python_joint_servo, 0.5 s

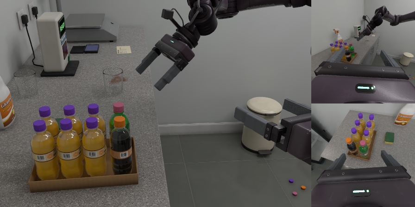R joints 72 31 -68 102 -61 -43 -66, 613 -6 236, 70 29 -65, 38 -93 0, 110. L joints -39 60 46 112 -50 53 -139, 424 308 302, 42 -90 -7, -90 -41 -11, 110. Torso joints 839. Camera 655 788 578, -6 -88 -47, -100 7 0
right.servo_j([1.255, 0.545, -1.180, 1.780, -1.057, -0.756, -1.144])
right.gripper.move(0.110)
left.servo_j([-0.678, 1.043, 0.806, 1.955, -0.868, 0.928, -2.420])
left.gripper.move(0.110)
torso.move(0.839)

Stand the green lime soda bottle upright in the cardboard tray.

right.servo_j([1.250, 0.562, -1.175, 1.810, -1.061, -0.760, -1.131])
left.servo_j([-0.678, 1.043, 0.807, 1.956, -0.868, 0.927, -2.420])
